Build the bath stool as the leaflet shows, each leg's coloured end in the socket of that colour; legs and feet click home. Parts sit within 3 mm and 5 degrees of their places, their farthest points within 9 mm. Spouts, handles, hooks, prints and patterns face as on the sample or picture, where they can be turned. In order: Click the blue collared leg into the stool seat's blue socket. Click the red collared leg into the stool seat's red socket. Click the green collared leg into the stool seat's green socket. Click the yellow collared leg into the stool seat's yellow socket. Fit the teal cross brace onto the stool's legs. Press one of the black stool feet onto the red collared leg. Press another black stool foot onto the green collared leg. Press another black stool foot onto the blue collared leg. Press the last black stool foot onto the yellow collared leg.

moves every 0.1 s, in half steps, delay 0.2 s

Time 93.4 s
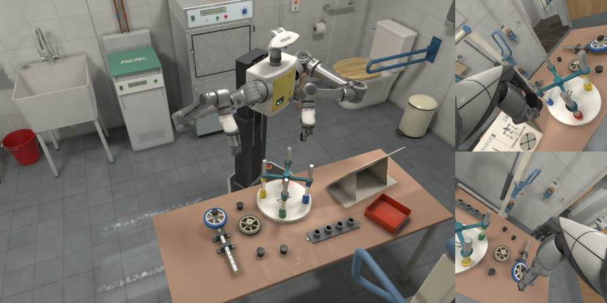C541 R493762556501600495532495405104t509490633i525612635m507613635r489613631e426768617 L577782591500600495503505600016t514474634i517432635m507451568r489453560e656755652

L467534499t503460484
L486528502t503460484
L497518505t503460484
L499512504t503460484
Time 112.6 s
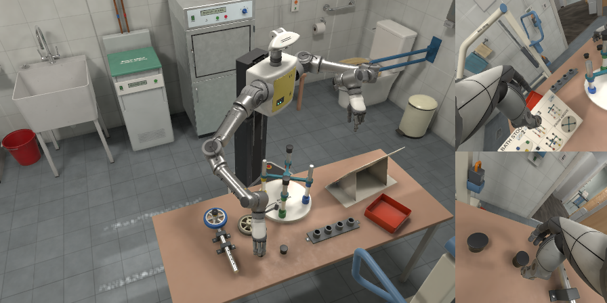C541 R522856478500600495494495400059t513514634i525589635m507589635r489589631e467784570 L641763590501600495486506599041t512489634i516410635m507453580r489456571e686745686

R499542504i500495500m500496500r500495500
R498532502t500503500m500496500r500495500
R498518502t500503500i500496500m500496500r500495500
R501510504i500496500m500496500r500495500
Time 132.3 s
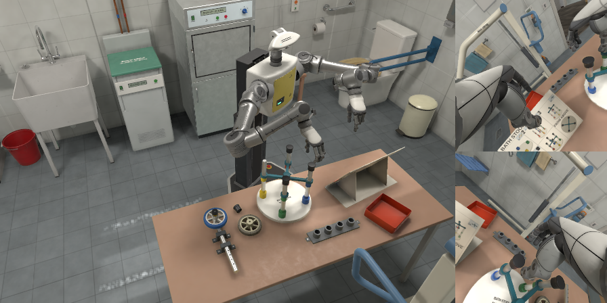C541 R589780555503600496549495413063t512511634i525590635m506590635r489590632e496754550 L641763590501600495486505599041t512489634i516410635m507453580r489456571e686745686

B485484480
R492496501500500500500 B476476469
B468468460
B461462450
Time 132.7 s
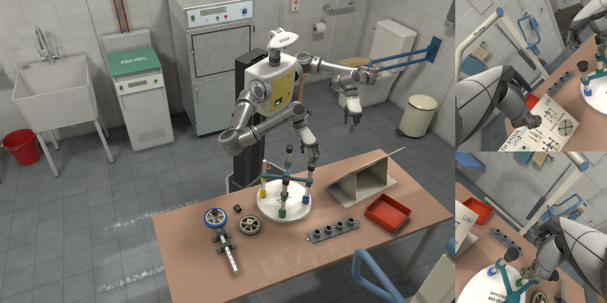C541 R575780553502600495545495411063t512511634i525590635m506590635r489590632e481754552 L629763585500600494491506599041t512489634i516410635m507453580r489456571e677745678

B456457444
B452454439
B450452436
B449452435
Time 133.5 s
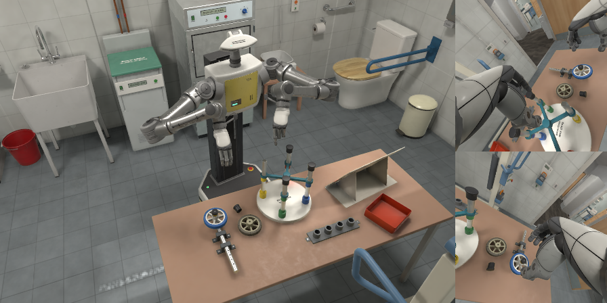C541 R471780555501600495513495401063t512511634i525590635m506590635r489590632e384754585 L532763568499600495524505597041t512489634i516410635m507453580r489456571e611745640

B470470461
B478478471
B486486481
hold
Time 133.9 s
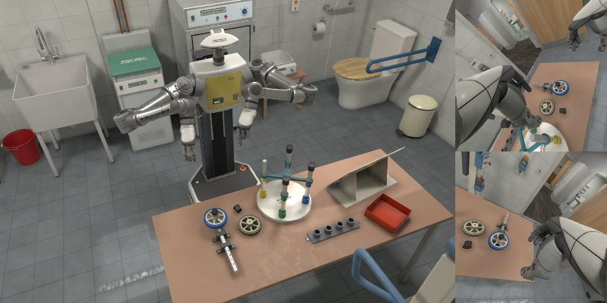C541 R436780564500600495502495400063t512511634i525590635m506590635r489590632e354754603 L499763569499600495535505594041t512489634i516410635m507453580r489456571e586745632

hold
hold
hold
hold
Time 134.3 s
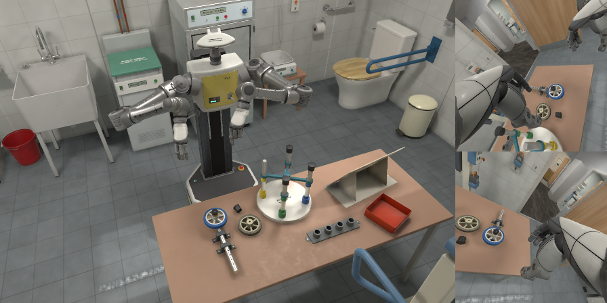C541 R434780564500600495500495400063t512511634i525590635m506590635r489590632e351754605 L496764569498600495536505593041t512489634i516410635m507453580r489456571e582745631

hold
R499498504
hold
hold
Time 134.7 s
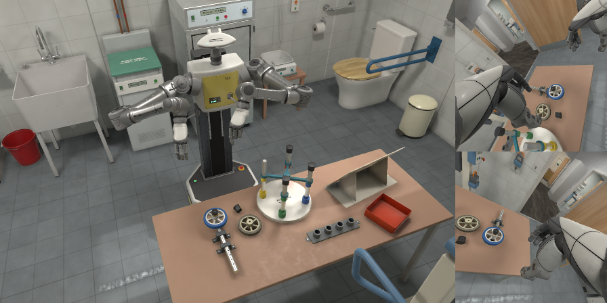C541 R433780565500600495500495400063t512511634i525590635m506590635r489590632e350754606 L495763570499600495536506593041t512489634i516410635m507453580r489456571e582745631

hold
hold
L497502505498502498500
L496506503497506494500
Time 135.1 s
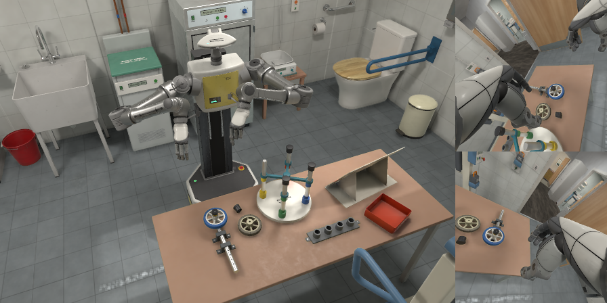C541 R433780565500600495500495400063t512511634i525590635m506590635r489590632e350754606 L495763570498600495536505593041t512489634i516410635m507453580r489456571e582745631

L492514501494512491500
L488520500492518489500
L482528501490524485500
L480532501487526482500
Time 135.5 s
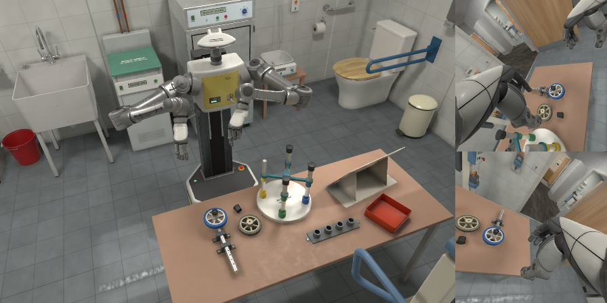C541 R433780565500600495500495400063t512511634i525590635m506590635r489590632e350754606 L494766569504600491543506590041t512489634i516410635m507453580r489456571e581746630

L480532501487526480500
L482534501487526482500
L482534501487528482500
L482534501487528482500
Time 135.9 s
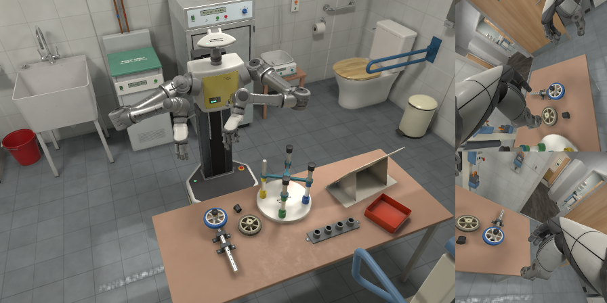C541 R433780565500600495500495400063t512511634i525590635m506590635r489590632e350754606 L490773568514597481560507580041t512489634i516410635m507453580r489456571e579748629

L480534501485526482500
L482538501487526482500
L484538501489524483500
L488534500490520485500
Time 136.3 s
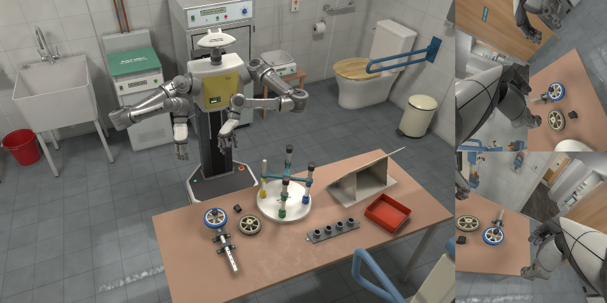C541 R433780565500600495500495400063t512511634i525590635m506590635r489590632e350754606 L486780567522592468575505566041t512489634i516410635m507453580r489456571e577751628

L492526499492514489500
L496524501495510493500
L499542496495510495500
L503568491495510495500
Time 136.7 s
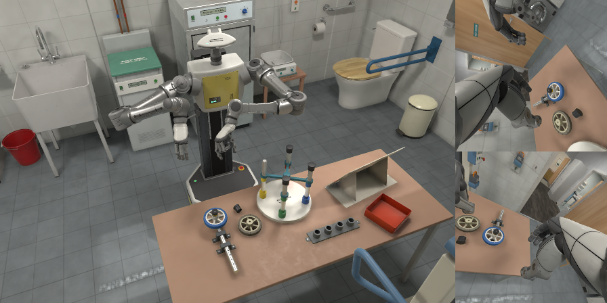C541 R433780565500600495500495400063t512511634i525590635m506590635r489590632e350754606 L484786566526588461582501557041t512489634i516410635m507453580r489456571e575753627

L508592487
L512604484e502566512
L513610482
L513610482
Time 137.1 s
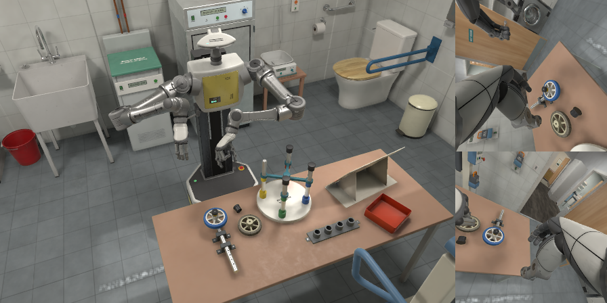C541 R433780565500600495500495400063t512511634i525590635m506590635r489590632e350754606 L485804563526587458585500553041t512489634i516410635m507453580r489456571e576764629

L514610484
L513610482
L515610481
L515608481
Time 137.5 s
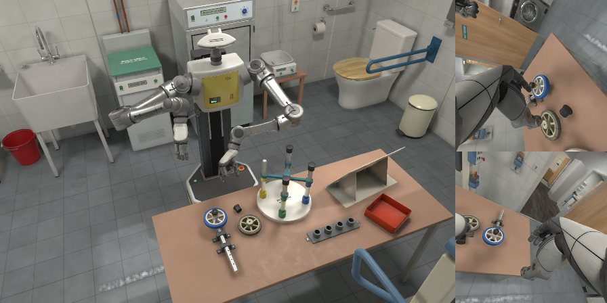C541 R433780565500600495500495400063t512511634i525590635m506590635r489590632e350754606 L488827559526587458585500553041t512489634i516410635m507453580r489456571e574779632

L516598483e484554517
L515586481
L513572482
L514560484
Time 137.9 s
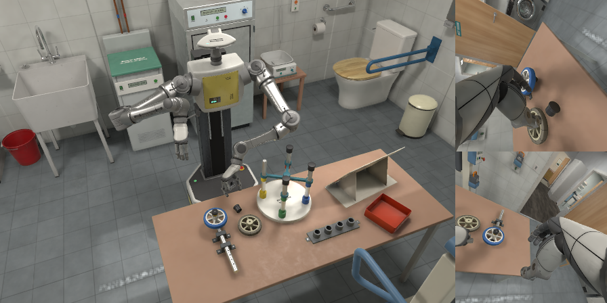C541 R433780565500600495500495400063t512511634i525590635m506590635r489590632e350754606 L491848554527587458585500553041t512489634i516410635m507453580r489456571e572791636

L511536490
hold
L500498502
hold
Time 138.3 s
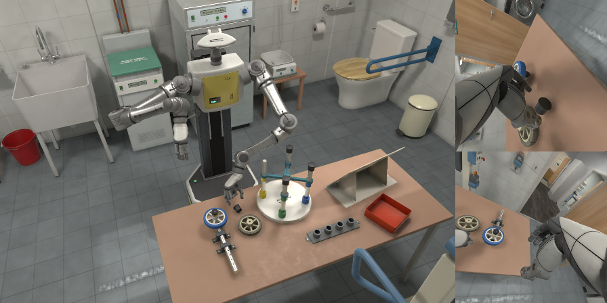C541 R433780565500600495500495400063t512511634i525590635m506590635r489590632e350754606 L492856552526587458585500553041t512489634i516410635m507453580r489456571e570795638

hold
L502502502
L502508500
L503516495
L507522493
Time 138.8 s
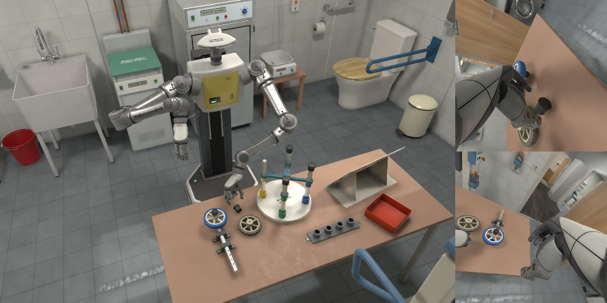C541 R433780565500600495500495400063t512511634i525590635m506590635r489590632e350754606 L492857552526587458585500553041t512489634i516410635m507453580r489456571e569796638

L509526491
L509528491
L507526491
L505522493
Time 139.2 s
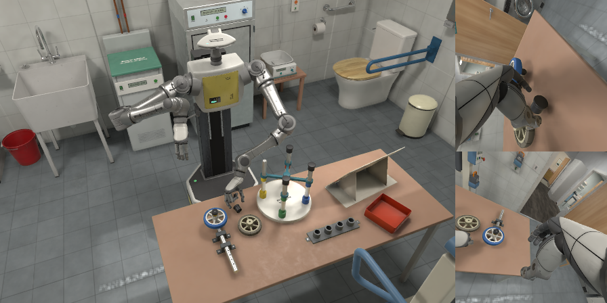C541 R433780565500600495500495400063t512511634i525590635m506590635r489590632e350754606 L494862549526587458585500553041t512489634i516410635m507453580r489456571e567798639

L505514495498500498500
L504508497
L504504499
L502502500
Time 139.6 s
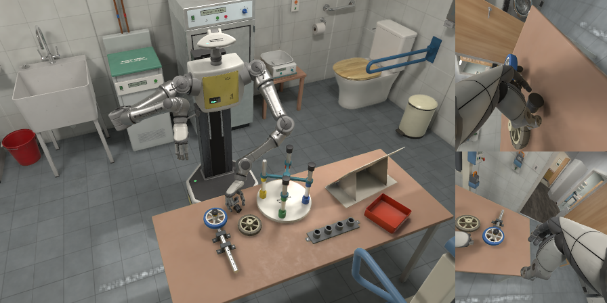C541 R433780565500600495500495400063t512511634i525590635m506590635r489590632e350754606 L495866548527586457585500553041t512489634i516410635m507453580r489456571e566800639

hold
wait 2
Lt500497500i500503500
Lt500496500i500505500
Li500505500
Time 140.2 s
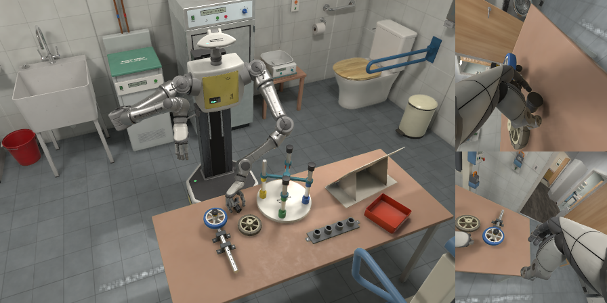C541 R433780565500600495500495400063t512511634i525590635m506590635r489590632e350754606 L495867547527586457585500553040t512488634i516411635m507453580r489456571e565801639

Lt500498500i500505500
Lt500498500i500505500
Li500505500
Lt500497500i500505500
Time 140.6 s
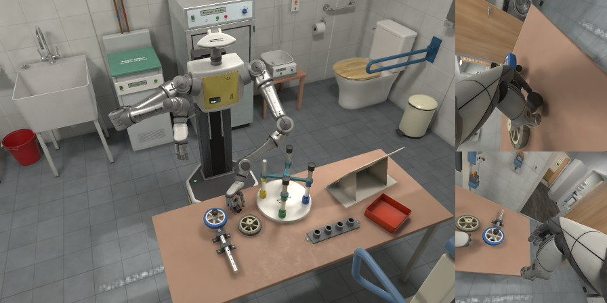C541 R433780565500600495500495400063t512511634i525590635m506590635r489590632e350754606 L495867547527586457585500553033t513485634i516417635m507453580r489456571e565801639

Lt500497500i500505500
Lt500497500i500505500
Lt501496501i500506500
Li500506500
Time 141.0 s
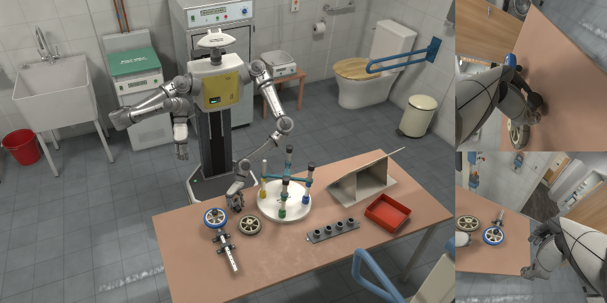C541 R433780565500600495500495400063t512511634i525590635m506590635r489590632e350754606 L495867547527586457585500553027t513482634i516423636m507453580r489456571e565801639

Lt501496500i500506500
Lt501494500i500506500
Lt501494500i500506500
Lt500495499i500505498
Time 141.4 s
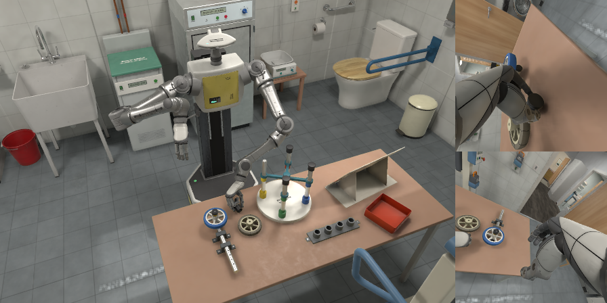C541 R433780565500600495500495400063t512511634i525590635m506590635r489590632e350754606 L495867547527586457585500553019t514477634i516430636m507453580r489456571e565801639

Lt501485497i502516495m500500498r500500498
Lt502474492i504525490m500500496r500500497
Lt503471491i505527489r500500497
Lt503469491i505528489m500500497r500500497
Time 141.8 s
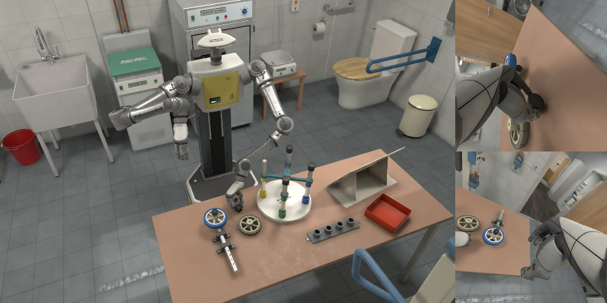C541 R433780565500600495500495400063t512511634i525590635m506590635r489590632e350754606 L495867547527586457585500553017t514476634i516432635m507453578r489456569e565801639

Lt503470491m500500497r500500497
Lt503471491m500500497r500500497
Lt503470490m500500497r500499497
Lt503470490m500500497r500499497
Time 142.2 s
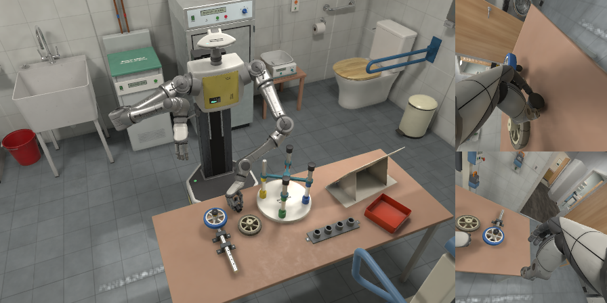C541 R433780565500600495500495400063t512511634i525590635m506590635r489590632e350754606 L495867547527586457585500553016t514475634i519432636m507453574r489456565e565801639

Lt503471491m500500497r500499497
Lt503471491i502528488m500500497r500499497
Lt503471491m500499497
Lt504471491r500499498
Lt504471491r500499499
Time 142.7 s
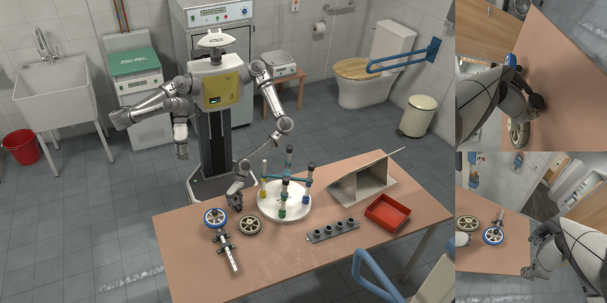C541 R433780565500600495500495400063t512511634i525590635m506590635r489590632e350754606 L495867547527586457585500553016t514475634i520432636m507453570r489455561e565801639

Lt504471491m500499499
L502498502
L504496501500500502500
L504488501
L502478502
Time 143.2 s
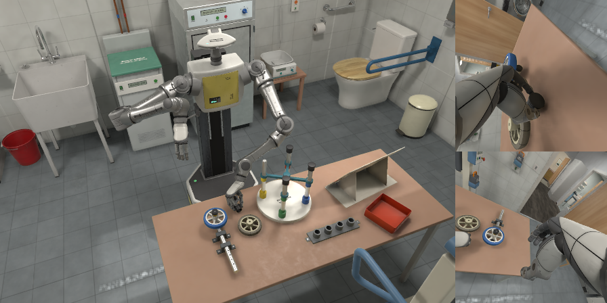C541 R433780565500600495500495400063t512511634i525590635m506590635r489590632e350754606 L495866547527586457585500553017t514474634i521432636m507451568r489454560e566800639

L502462502502500502500
L502446502e518456483
L502430502505498505500
L502418502507498509500
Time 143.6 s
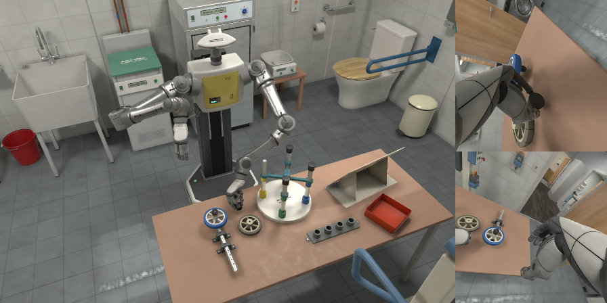C541 R433780565500600495500495400063t512511634i525590635m506590635r489590632e350754606 L495860547526587458585501553017t514474634i521432636m507451568r489454560e568796637

L502408500510496511500t507471491
L502404500512496512500t507471491
L502402500514494514500t508471491
L504404501514494514500t508471491
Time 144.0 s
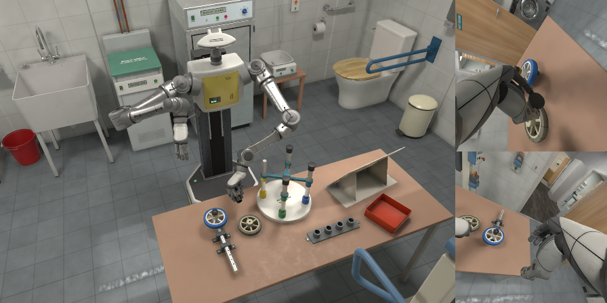C541 R433780565500600495500495400063t512511634i525590635m506590635r489590632e350754606 L495843547520591464583503555016t514474634i521432636m507451568r489454560e573783634

L502404502512494512500t508471491
L502404500512496512500t509471491e512426486
L502402500512496514500t509471491e510426486
L504402499512494514500t509471491e511430492
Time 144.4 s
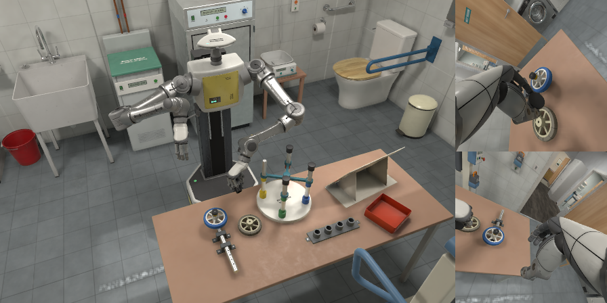C541 R433780565500600495500495400063t512511634i525590635m506590635r489590632e350754606 L495824547513595473581506559016t514474634i521432636m507451568r489454560e577770631

L504404501512494512500t509470491
L504404499514496512500t510470491
L502406500514496514500t510470491
L502404500512494514500t510471491
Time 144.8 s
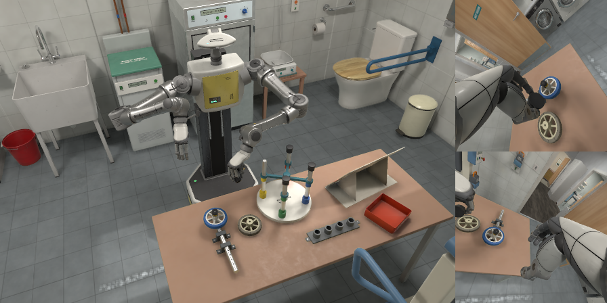C541 R433780565500600495500495400063t512511634i525590635m506590635r489590632e350754606 L495804547505598482578508562016t514474634i521432636m507451568r489454560e579756630

L507410503512494514500t511471491i501529488
L511418504514494514500t511470490
L521436507517494518500t511470491i503527489
L528454512519492519500t511470490
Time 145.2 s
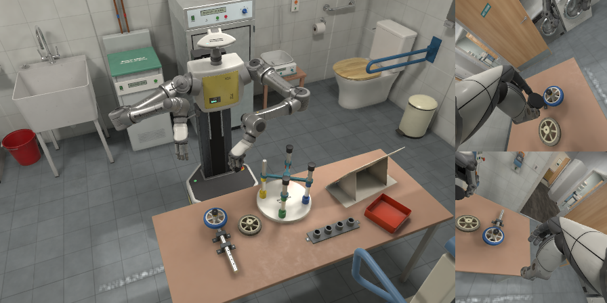C541 R433780565500600495500495400063t512511634i525590635m506590635r489590632e350754606 L496786547495600491575509566017t514474634i516432636m507451567r489454560e580746630

L539476518520492523500t511470490i505527489
L548488521522490525500t511471490
L552498522524490525500t511471491e534518523
L552500522524490525500t511471491e532520525
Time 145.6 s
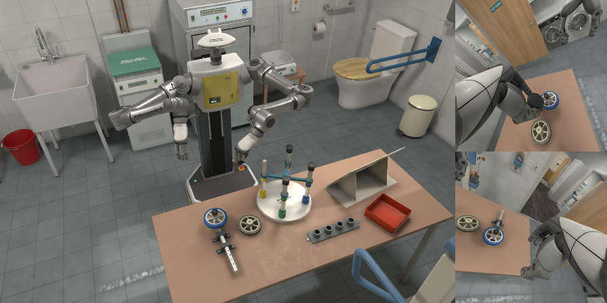C541 R433780565500600495500495400063t512511634i525590635m506590635r489590632e350754606 L502780551480598505569511572016t515474634i516431636m507451567r489454560e586746634

L552500522524490526500t511471491e533522527
L550500524524490526500t511471491
L552500524524490526500t511471491
L552502524524492525500t511471491
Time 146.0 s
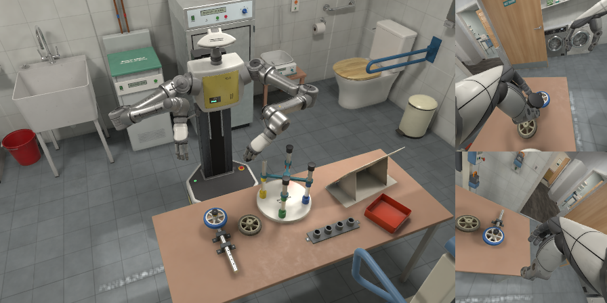C541 R433780565500600495500495400063t512511634i525590635m506590635r489590632e350754606 L512780555461590519561510578016t515474634i517432636m507451567r489454560e593750640

L552502524524492525500t511471491
L550502524524490526500t511471491
L550502524524490526500t511471491
L550504524524490526500t511471491
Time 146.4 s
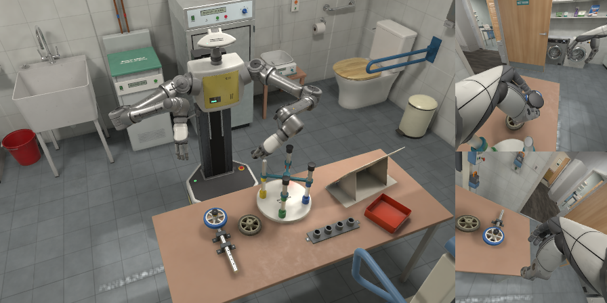C541 R433780565500600495500495400063t512511634i525590635m506590635r489590632e350754606 L521780560444578530554507584016t515474634i517432636m507451567r489454560e599756646

L546508523522492523500t511471491
L540518520519494519500t511471491
L529524516514494514500t511471491e508520513
L518530511509496509500t511471491
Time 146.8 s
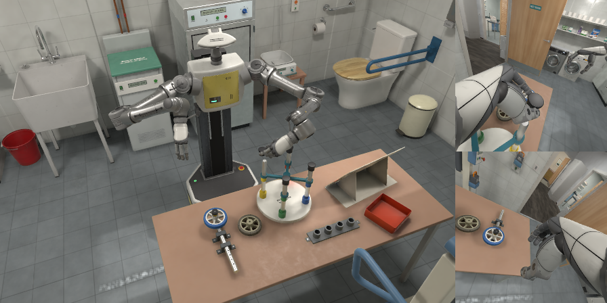C541 R433780565500600495500495400063t512511634i525590635m506590635r489590632e350754606 L530782565431562536548502588016t515474634i517432636m507451567r489454560e603762652

L509530507505498505500t511471491
L503526504t511471491
L500518502t511471491
L500510502t511471491
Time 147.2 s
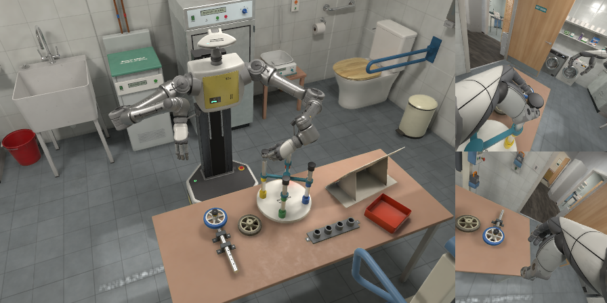C541 R433780565500600495500495400063t512511634i525590635m506590635r489590632e350754606 L532788566427557538546501589016t515474634i517432636m507451567r489454560e604766654

Lt511471491
L501500504t510471491
Lt510471491
Lt510471491
Lt510471491
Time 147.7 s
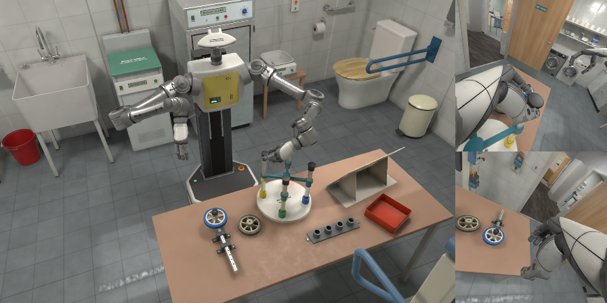C541 R433780565500600495500495400063t512511634i525590635m506590635r489590632e350754606 L532789566427557538546500589016t515474634i517432636m507451567r489454560e604767654

L500498502t510471491
L500500502502500500500t510471491
L500502500t510471491
L500506500502500500500t510471491
L498510500t510471491
L498512500502500498500t510471491
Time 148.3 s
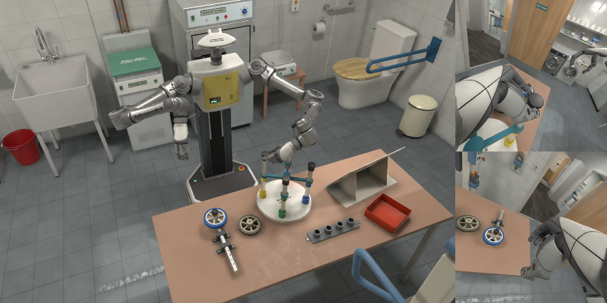C541 R433780565500600495500495400063t512511634i525590635m506590635r489590632e350754606 L532790565427557539546499589016t515474634i517432636m507451567r489454560e603767653

L500512500t510471491
L500510502t510471491
L501510504t510471491
L501510504t510471491
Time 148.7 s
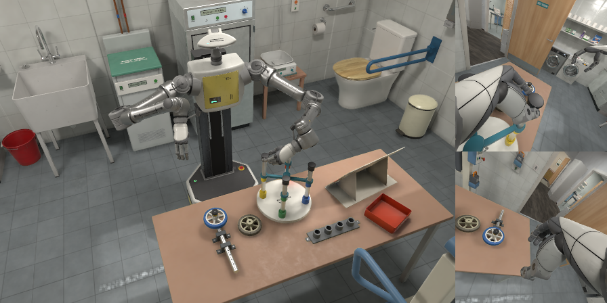C541 R433780565500600495500495400063t512511634i525590635m506590635r489590632e350754606 L532793565428557539546498589016t515474634i517432636m507451567r489454560e603768653

L500508502t510471491
L500506502t510471491
Lt510471491
Lt510471491
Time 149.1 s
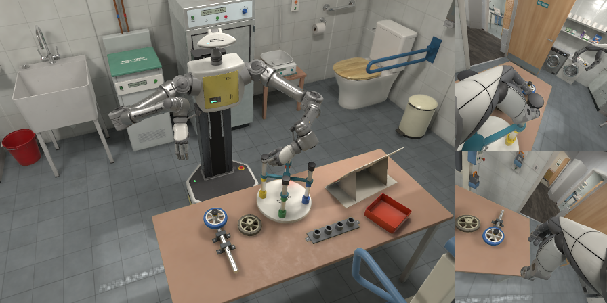C541 R433780565500600495500495400063t512511634i525590635m506590635r489590632e350754606 L532795565428557539547498588016t515474634i517432636m507451567r489454560e602769653

Lt510471491
Lt510471491
Lt510471491
L501502504t511463486i507536483
L501512504t511461484i508538481
L501518504t511460484
L500520502t511460484
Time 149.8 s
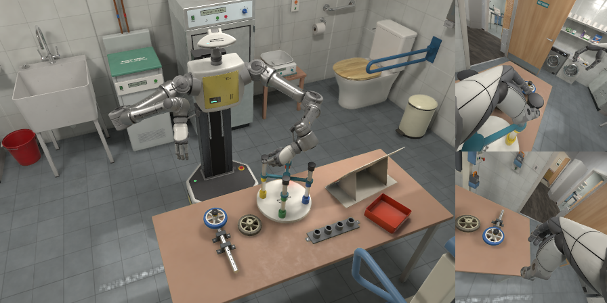C541 R433780565500600495500495400063t512511634i525590635m506590635r489590632e350754606 L532796565428557539546498589016t515474634i516432636m507451567r489454560e602770653

L500518502t510460484
L501518504t510460484
L501520504t510460484
L501524504t510460484
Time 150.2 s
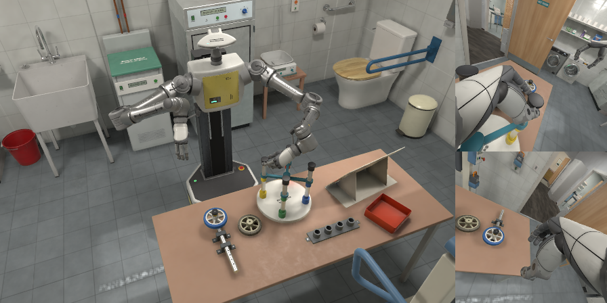C541 R433780565500600495500495400063t512511634i525590635m506590635r489590632e350754606 L532799565428557539546498589016t515474634i516432636m507451567r489454560e602772653

L500518502502500500500t510461484
L500504502t510461484
L501494504t510461484
L501488504t510461484e502488498
